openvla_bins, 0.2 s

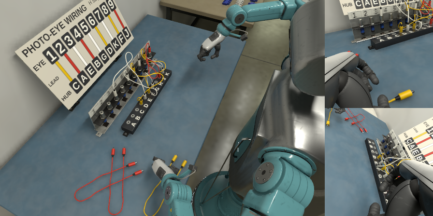R 210 -224 1059, 0 60 80, -94 28 -20, 14, tips 17 27 106, 18 67 107, 6 43 74. L 24 226 906, 31 10 95, 85 42 -32, 14, tips 17 -27 106, 17 -67 107, 6 -43 74. Base. Camera 909, 0 -60 -80

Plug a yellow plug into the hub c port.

128 128 128 128 128 128 36 128 128 128 128 128 128 128 128 128 132 126 136 128 128 128 37 128 128 128 128 128 128 128 128 128 128 128 128
